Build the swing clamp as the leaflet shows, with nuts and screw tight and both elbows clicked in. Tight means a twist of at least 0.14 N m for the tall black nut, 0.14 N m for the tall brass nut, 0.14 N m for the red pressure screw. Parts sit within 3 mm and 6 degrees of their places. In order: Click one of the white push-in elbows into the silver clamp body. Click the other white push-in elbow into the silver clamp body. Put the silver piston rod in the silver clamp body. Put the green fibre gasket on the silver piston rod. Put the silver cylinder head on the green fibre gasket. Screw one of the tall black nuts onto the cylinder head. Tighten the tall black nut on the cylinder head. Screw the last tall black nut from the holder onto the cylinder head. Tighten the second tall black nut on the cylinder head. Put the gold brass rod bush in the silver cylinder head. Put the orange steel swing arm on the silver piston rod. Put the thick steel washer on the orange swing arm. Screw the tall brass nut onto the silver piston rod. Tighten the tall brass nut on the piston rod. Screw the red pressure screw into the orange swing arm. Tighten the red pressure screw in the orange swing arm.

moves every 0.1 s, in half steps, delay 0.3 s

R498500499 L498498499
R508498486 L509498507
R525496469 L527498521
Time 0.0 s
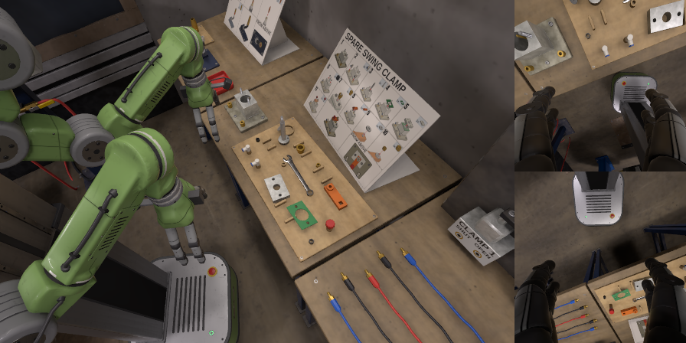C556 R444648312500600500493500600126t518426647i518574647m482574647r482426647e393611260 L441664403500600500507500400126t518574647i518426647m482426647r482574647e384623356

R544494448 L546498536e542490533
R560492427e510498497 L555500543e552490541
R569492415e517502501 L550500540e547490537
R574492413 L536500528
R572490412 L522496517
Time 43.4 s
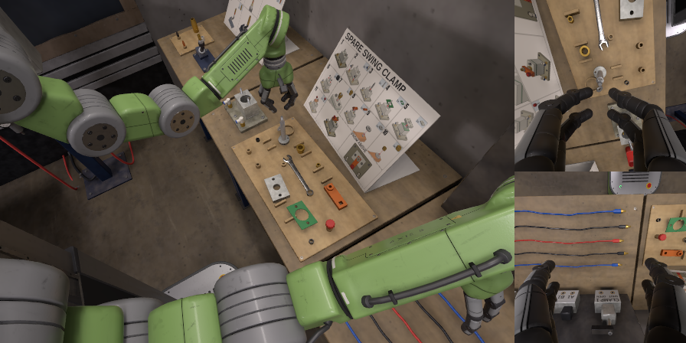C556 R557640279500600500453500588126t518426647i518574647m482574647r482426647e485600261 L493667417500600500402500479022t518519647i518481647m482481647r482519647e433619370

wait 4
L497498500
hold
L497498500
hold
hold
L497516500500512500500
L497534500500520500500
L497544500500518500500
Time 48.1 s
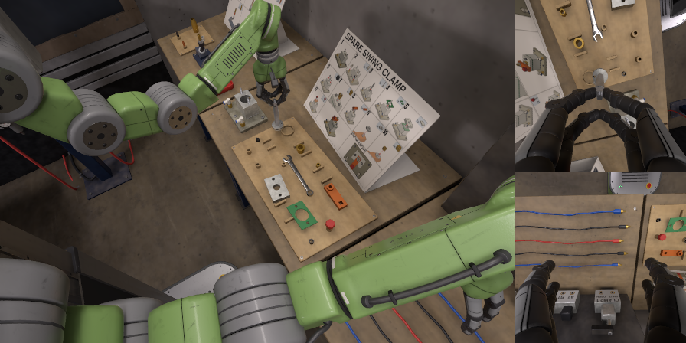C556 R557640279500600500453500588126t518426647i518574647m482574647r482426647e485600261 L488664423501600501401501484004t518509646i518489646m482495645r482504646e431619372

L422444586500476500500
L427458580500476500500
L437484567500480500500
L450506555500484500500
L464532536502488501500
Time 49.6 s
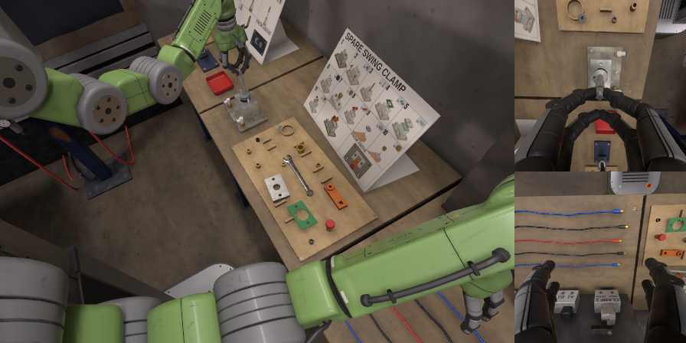C556 R557640279500600500453500588126t518426647i518574647m482574647r482426647e485600261 L459661456500600500411500454004t518509646i518489646m482495645r482504646e421613391

hold
hold
hold
hold
hold
hold
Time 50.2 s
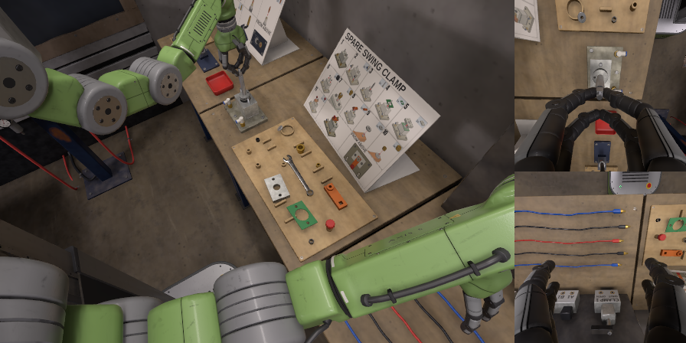C556 R557640279500600500453500588126t518426647i518574647m482574647r482426647e485600261 L459661456500600500411500454004t518509646i518489646m482495645r482504646e421613390

hold
L498496496
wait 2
L500496497
hold
L500498497
L498500496
L498500496500502500500
L498502496
hold
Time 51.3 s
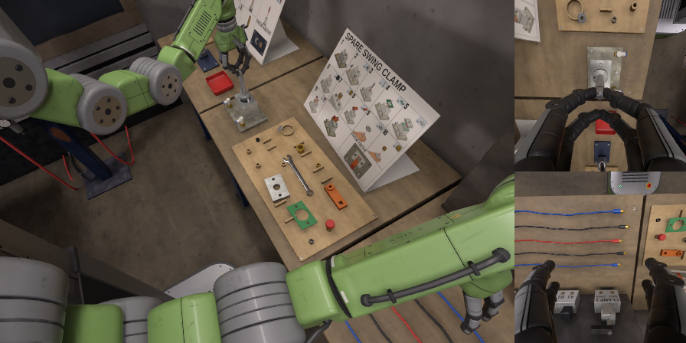C556 R557640279500600500453500588126t518426647i518574647m482574647r482426647e485600261 L459661456500600500411500454004t518509646i518489646m482495645r482504646e421613390

L500502497
L498504499
L498506499
L497508498
L498508496
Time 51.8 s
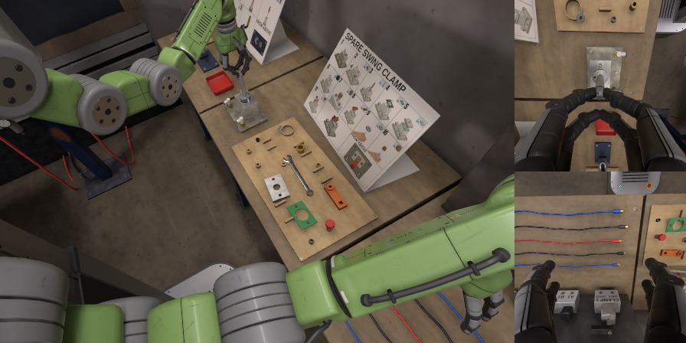C556 R557640279500600500453500588126t518426647i518574647m482574647r482426647e485600261 L459662456500600500411500454004t518509646i518489646m482495645r482504646e421614390

L498510496
L500508497
L500508497
L498508496
L497506498
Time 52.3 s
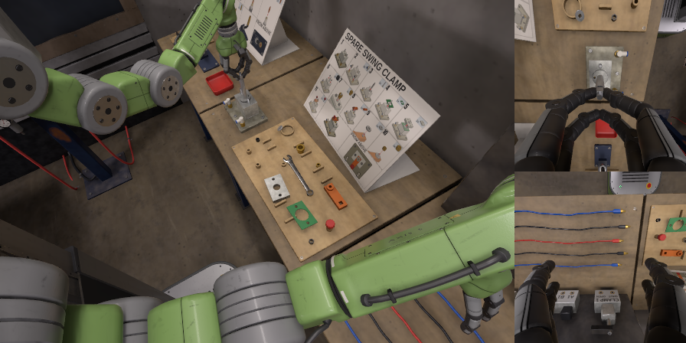C556 R557640279500600500453500588126t518426647i518574647m482574647r482426647e485600261 L459665456500600500411500455004t518509646i518489646m482495645r482504646e421615390

hold
hold
hold
L498508496
L498520496
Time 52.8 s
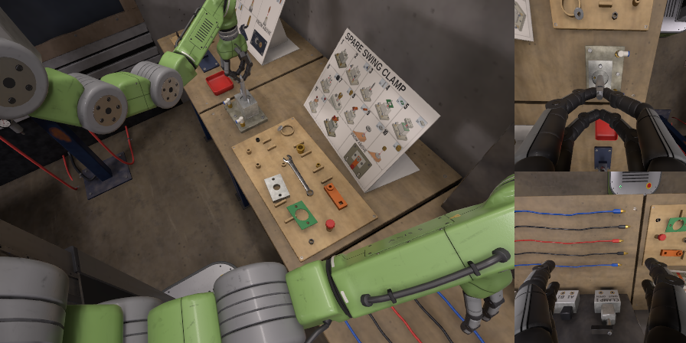C556 R557640279500600500453500588126t518426647i518574647m482574647r482426647e485600261 L459668456500600500411500454004t518509646i518489646m482495645r482504646e421615390

L498528496
L500526497
L500522497
L498516496
L497506498
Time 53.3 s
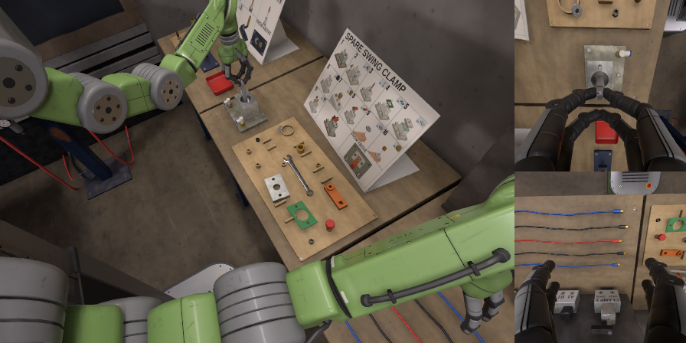C556 R557640279500600500453500588126t518426647i518574647m482574647r482426647e485600261 L459672456500600500411500454004t518509646i518489646m482495645r482504646e420617389

hold
hold
hold
L500500497
L500504497
L500506497
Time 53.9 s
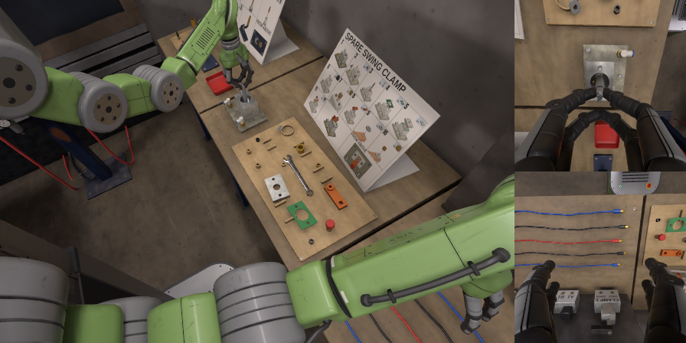C556 R557640279500600500453500588126t518426647i518574647m482574647r482426647e485600261 L459676456500600500411500454004t518509646i518489646m482495645r482504646e420618389

hold
hold
L498500496t500481490i500530483m500525484r500474483
Lt500492496i500513494m500511494r500488494
Lt500501500i500500501m500500501r500500501
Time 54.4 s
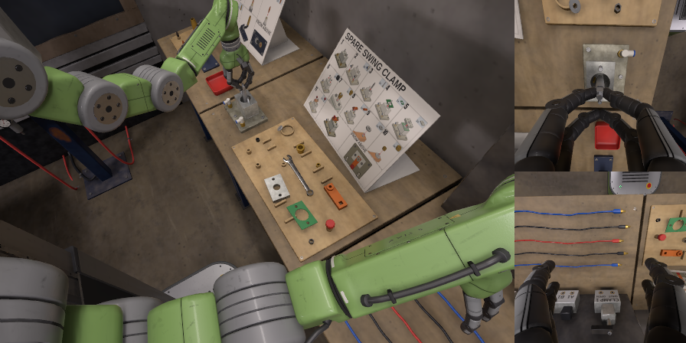C556 R557640279500600500453500588126t518426647i518574647m482574647r482426647e485600261 L459677456500600500411500455004t518509646i518489646m482495645r482504646e420618389

Lt500501500i500499500m500499500r500501500
Lt500501500i500498500m500499500r500502500
L498500499500502500500t500502500i500498499m500499499r500502499
Lt500504500i500496500m500496500r500504500
Lt500508500i500493500m500492500r500510500
Lt500505500i500495500m500492501
Li500499500
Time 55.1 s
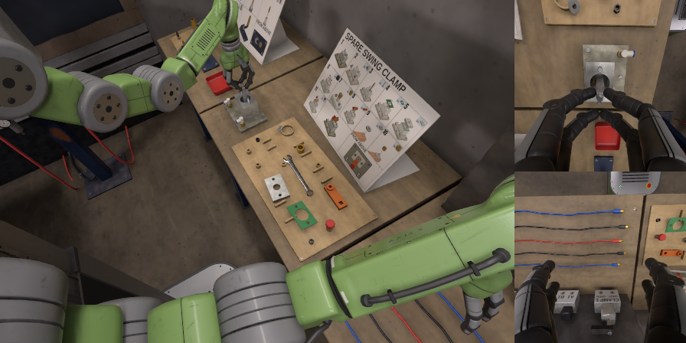C556 R557640279500600500453500588126t518426647i518574647m482574647r482426647e485600261 L459677456500600500411500455011t518513647i518485647m482491646r482508646e420618389

L498496496t500498500i500502500m500501501r500499501
L498478496t500495500i500505500m500505500r500496500
L499456494t500501500i500499500m500497500r500503500
L509446472t500509500i500492500m500490500r500510500
L523454439498498503500t500515500i500486500m500483500r500516500
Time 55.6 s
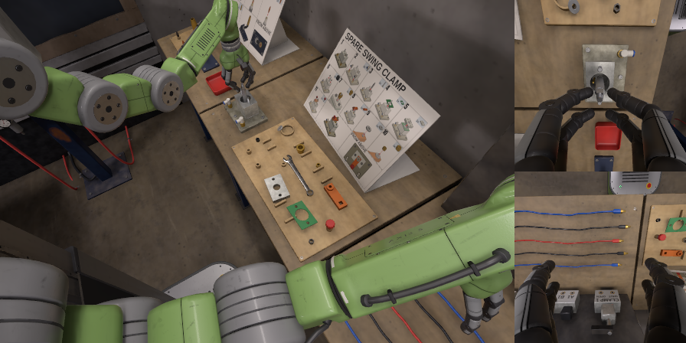C556 R557640279500600500453500588126t518426647i518574647m482574647r482426647e485600261 L459677456500600500411500455018t518517647i518482647m482485647r482515647e420618389

L536478409498498506500t500516500i500484500m500483500r500517500
L545504391497498508500
L548524380495500506500
L548526380495500506500
L547526382495498506500
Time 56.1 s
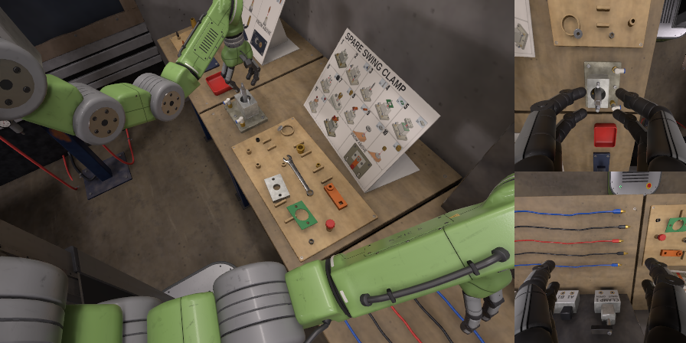C556 R557640279500600500453500588126t518426647i518574647m482574647r482426647e485600261 L465667443498600500411498454046t518531647i518469647m482470647r482530647e421619383

L547526382495498506500
L547528382495498506500
L547528382495500506500
L546526383495500506500
L546526383495498506500
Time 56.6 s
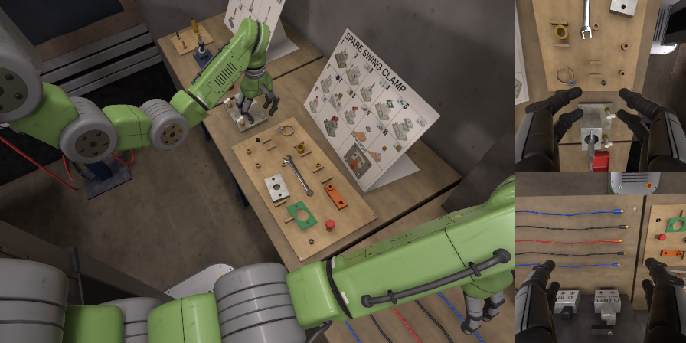C556 R557640279500600500453500588126t518426647i518574647m482574647r482426647e485600261 L478674413493600497412492454053t518535647i518466647m482466647r482535647e424627367

L547524385496498505500
L547526385496498505500
L547524385496498505500
L546526383493498505500
L546524386495500503500
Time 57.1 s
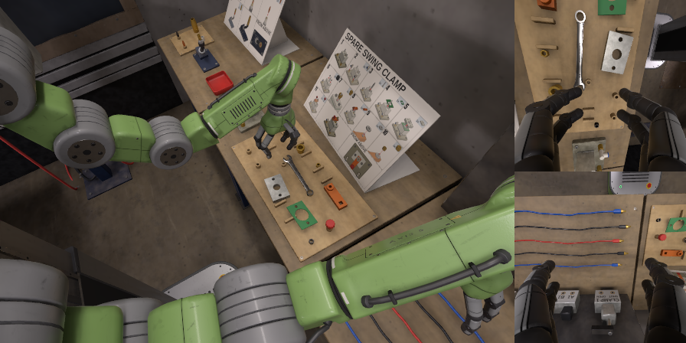C556 R557640279500600500453500588126t518426647i518574647m482574647r482426647e485600261 L490681383487599494413486453053t518535647i518465647m482466647r482535647e428630356

L545524388496500505500
L539520398498498503500
L534518412496498502500
L524514437
L515510461497500500500
